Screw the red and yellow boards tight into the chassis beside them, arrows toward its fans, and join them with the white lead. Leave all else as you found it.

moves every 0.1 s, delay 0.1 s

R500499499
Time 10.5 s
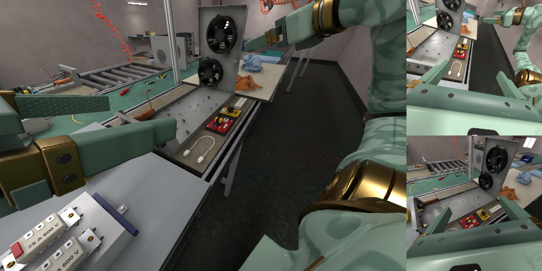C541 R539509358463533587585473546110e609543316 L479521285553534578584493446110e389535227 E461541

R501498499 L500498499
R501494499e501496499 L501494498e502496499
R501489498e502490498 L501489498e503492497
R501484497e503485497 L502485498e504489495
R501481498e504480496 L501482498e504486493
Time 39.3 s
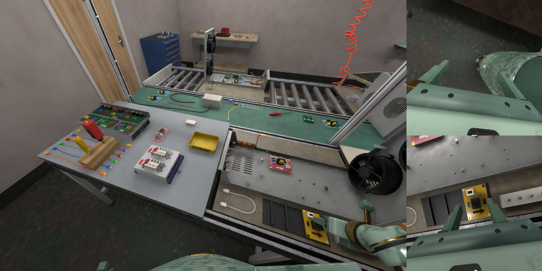C545 R614648283513591540595501469056e638538235 L417701246509593536597500477110e379588214 E498545

R500500500
hold
R500502500
R501512500
R501523500
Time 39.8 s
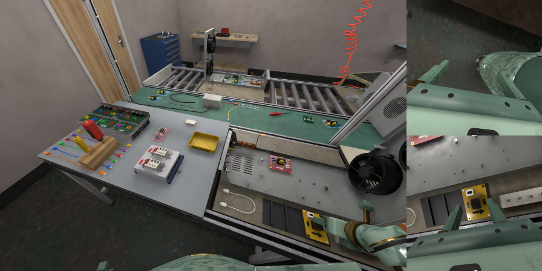C545 R614649283513591540595500469056e638540236 L417701246509593536597500477110e380588214 E498545

R500525501
R500521500
R500515499
R500510500
R500505500
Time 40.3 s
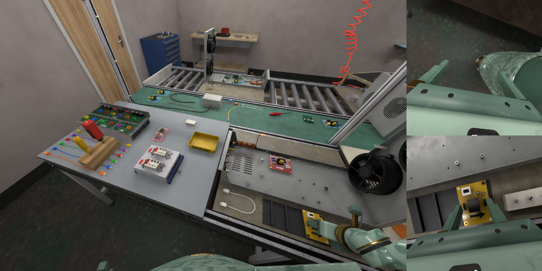C545 R615660283513591540595500469056e638548240 L417701246509593536597500477110e379588214 E498545

R500501500
hold
hold
hold
R500500500500500500460
R500500500500500500460
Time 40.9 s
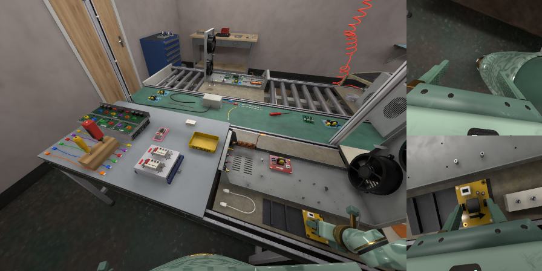C545 R615661283513591540595500469055e637549240 L417701246509593536597500477110e379588214 E498545

R500500500500500500460
R500500500500500500490
R500500500500500500490
R500500500500500500490
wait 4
R500486500
R501473502
R505472513
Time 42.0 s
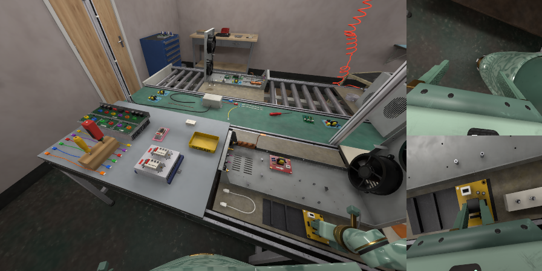C545 R615659283513591540595500469025e638547239 L417701246509593536597500477110e379588214 E498545

R510479526
R516490539
R519499547
R519502548
R517502543
